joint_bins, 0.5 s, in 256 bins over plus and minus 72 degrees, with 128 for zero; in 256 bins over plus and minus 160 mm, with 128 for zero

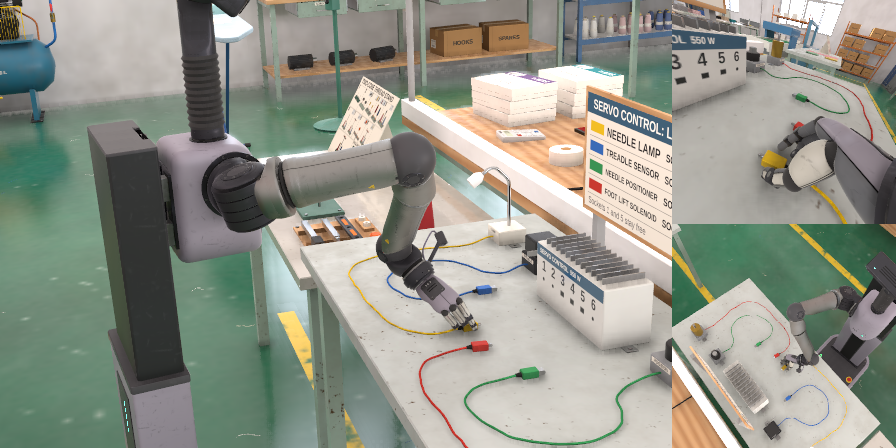R joints 107 26 33 115 55 83 26, 475 -194 19, 57 -5 -82, -8 -100 0, 17, tips 13 18 105, 13 60 106, 5 36 62, -8 34 56. Torso joints 778. Base. Camera -332 -1651 820, 33 88 -34, 93 -37 -6

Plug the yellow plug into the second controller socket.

127 128 128 127 128 128 128 0 128 133 128 128 119 128 128 128 128 128 128 128 128 128 128 128
